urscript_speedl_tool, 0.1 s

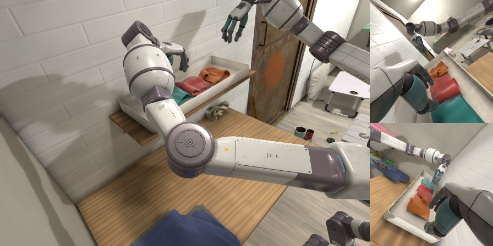R 211 327 1094, -23 97 -4, -75 -20 -63, 42, tips 21 27 153, 30 89 155, 5 90 155. L -71 372 852, 7 96 25, -70 23 -68, 44, tips 21 -26 153, 30 -90 155, 6 -90 155. Base. Camera 844, -7 61 79, 99 11 0

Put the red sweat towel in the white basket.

speedl(in_tool([0.000, 0.000, 0.000, 0.00, 0.00, 0.00]), a=5) # right
rq_move(164) # right
set_thumb([0.000, 0.000, 0.000]) # right
set_index([0.000, 0.000, 0.000]) # right
set_middle([0.000, 0.000, 0.000]) # right
speedl(in_tool([0.005, -0.024, -0.033, 0.15, -0.03, -0.01]), a=5) # left
rq_move(160) # left
set_thumb([0.000, 0.000, 0.000]) # left
set_index([0.000, 0.000, 0.000]) # left
set_middle([0.000, 0.000, 0.000]) # left
set_base([0.000, 0.000, 0.00])
